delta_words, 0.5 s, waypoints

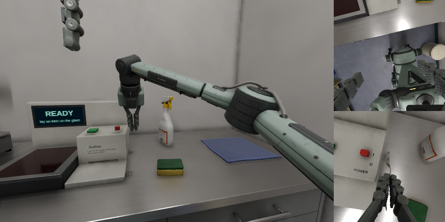R -133 143 540, -8 88 46, 98 -1 20, 2. L -195 -56 191, 0 100 0, 98 0 21, 116. Camera 303, 0 15 99, 100 0 0

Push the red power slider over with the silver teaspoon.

R right 34 down 102 near 10 tipaway 0 close 2 L up 1 near 1 tipaway 0
